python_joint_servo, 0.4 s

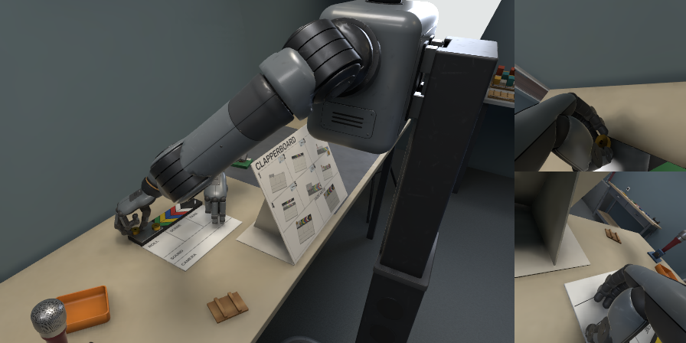R joints 57 30 -93 77 112 -43 -84, 427 -14 20, 0 0 -100, -50 87 0, 34, tips 17 21 123, 26 72 124, 6 72 124, -13 40 66. L joints 39 33 -77 74 15 -74 118, 579 188 38, -1 1 -100, -68 -74 0, 16, tips 17 -29 123, 25 -62 124, 6 -62 124, -13 -42 57. Torso joints 854. Base. Camera -115 779 711, 41 -77 -49, -87 -49 4
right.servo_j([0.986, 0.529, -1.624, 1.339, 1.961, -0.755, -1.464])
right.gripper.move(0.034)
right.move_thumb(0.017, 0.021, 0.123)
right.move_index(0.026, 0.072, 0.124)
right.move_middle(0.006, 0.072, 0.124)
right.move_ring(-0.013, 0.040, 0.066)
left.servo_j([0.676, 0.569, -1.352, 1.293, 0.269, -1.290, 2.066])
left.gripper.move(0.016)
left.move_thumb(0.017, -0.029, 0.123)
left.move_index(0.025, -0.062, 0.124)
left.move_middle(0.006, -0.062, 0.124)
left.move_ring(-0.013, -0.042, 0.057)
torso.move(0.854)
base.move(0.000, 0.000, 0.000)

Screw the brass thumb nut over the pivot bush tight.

right.servo_j([0.974, 0.521, -1.616, 1.317, 1.970, -0.764, -1.487])
right.gripper.move(0.036)
right.move_thumb(0.017, 0.021, 0.124)
right.move_index(0.026, 0.074, 0.125)
left.servo_j([0.745, 0.840, -1.559, 1.410, 0.154, -0.585, 1.562])
left.gripper.move(0.001)
left.move_thumb(0.018, -0.044, 0.119)
left.move_index(0.024, -0.055, 0.122)
left.move_middle(0.006, -0.055, 0.121)
left.move_ring(-0.013, -0.043, 0.056)
torso.move(0.853)
